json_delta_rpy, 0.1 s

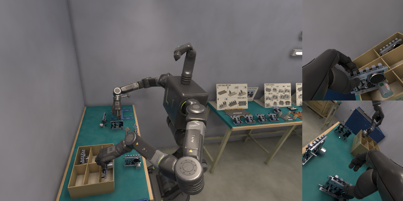R 394 -265 908, 1 26 -97, 4 97 26, 42, tips 15 18 125, 23 75 125, 6 76 125, -10 40 66, -22 39 59. L 483 233 991, 25 -6 -97, -97 0 -25, 11, tips 17 -33 124, 24 -57 125, 6 -61 126, -10 -43 55, -22 -42 51. Base. Camera 402 788 1686, -22 -84 -50, -98 21 8

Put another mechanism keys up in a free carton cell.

{"left": {"grip": 0.00}}
